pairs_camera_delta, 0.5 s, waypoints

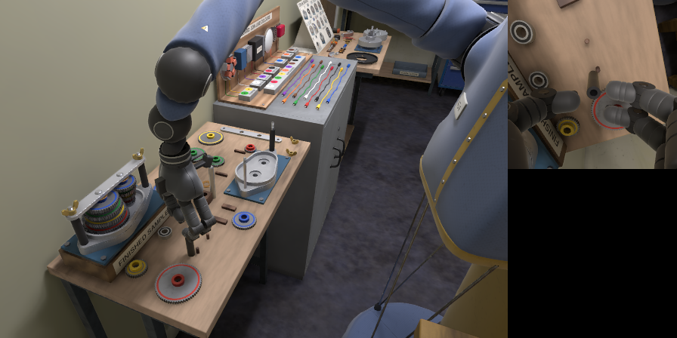R -150 128 789, 0 81 58, 67 43 -60, 26, tips 0 -25 159, 15 23 160, -15 23 160. Base. Camera 656, 0 -81 -58

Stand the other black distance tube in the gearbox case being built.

position x=-1 y=+32 z=+24 rotation rx=-0.1 ry=-0.7 rz=+0.1 grip=+1 thumb thumb_x=+0 thumb_y=+0 thumb_z=+0 index index_x=+0 index_y=+0 index_z=+0 middle middle_x=+0 middle_y=+0 middle_z=+0 | base forward=+0 left=+0 turn_left=+0.0
